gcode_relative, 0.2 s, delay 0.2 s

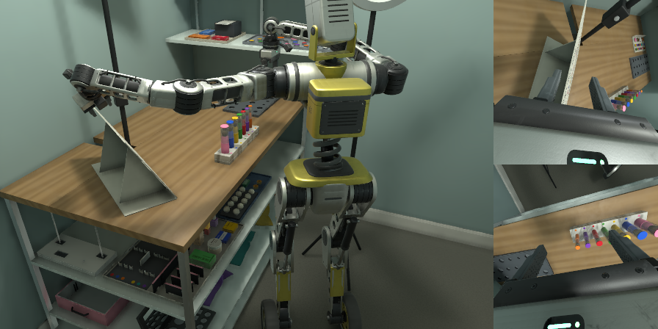R 423 134 1098, 0 0 -100, -87 49 0, 110. L 64 756 1125, 71 4 -70, 45 -80 41, 50. Base. Camera -1222 415 1606, 87 -10 -49, -11 -99 0

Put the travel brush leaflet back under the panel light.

T1 G91 G1 X-0.1 Y0.5 Z0.0 A0.1 B-0.2 C0.3 S110.0
T2 G91 G1 X-0.6 Y-0.1 Z0.0
M100 (base) 0.0 0.0 -0.2
